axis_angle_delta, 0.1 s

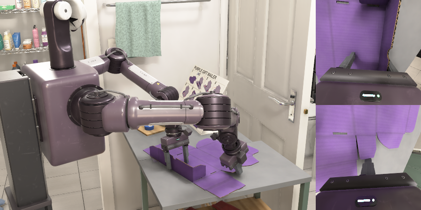R 632 -178 26, 42 12 -90, 89 13 43, 0. L 485 26 16, 1 -17 -99, -100 -6 0, 80. Base. Camera -248 -1076 716, 48 82 -32, 85 -52 -4

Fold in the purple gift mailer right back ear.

right position: 0.0 0.8 0.2; rotation: 0.99 0.11 -0.08 6.2
left position: -0.4 0.0 -1.1; rotation: -0.12 0.97 -0.22 2.4; gripper: 8.0
base: 0.0 0.0 0.0
